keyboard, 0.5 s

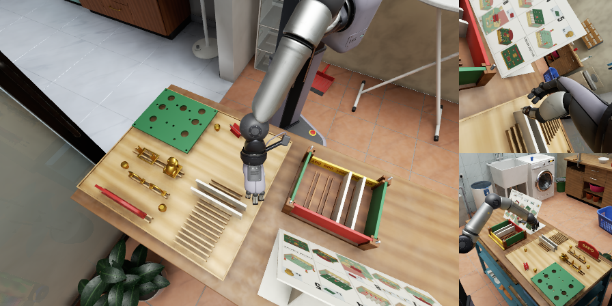R 59 620 215, 0 100 -1, -1 -1 -100, 15, tips 13 25 105, 20 53 106, 6 53 105, -9 34 55. Base. Camera 748, -2 88 48, 100 3 0

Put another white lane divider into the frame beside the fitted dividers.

> a84 f20 s1 i1 e20
